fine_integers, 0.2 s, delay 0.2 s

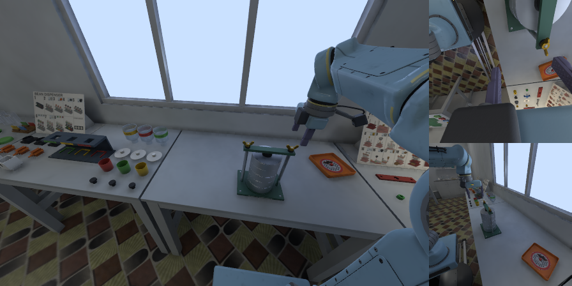R 397 -20 353, 0 1 -100, 100 -2 0, 72. Camera 26 195 601, 79 10 -60, 12 -99 0
39745,-2010,35307,-22364,-21998,-69,7190

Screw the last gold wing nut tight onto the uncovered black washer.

done
